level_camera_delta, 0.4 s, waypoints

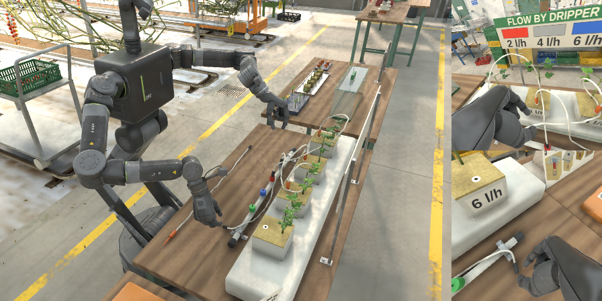R -34 857 853, 39 84 38, -2 42 -91, 7, tips 15 31 125, 15 62 125, 6 44 74, -10 40 66, -21 39 60. L 194 654 1141, 3 88 -47, -100 0 -6, 11, tips 15 -28 125, 15 -65 126, 6 -44 74, -10 -41 66, -21 -39 60. Base. Camera 917, -1 56 83, 100 1 0

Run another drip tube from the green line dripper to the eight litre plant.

R504504490517518529501t500500500i500501500m500500499r500500500l500500500 L500500500500500500501t500500500i500500500m500500500r500500500l500500500
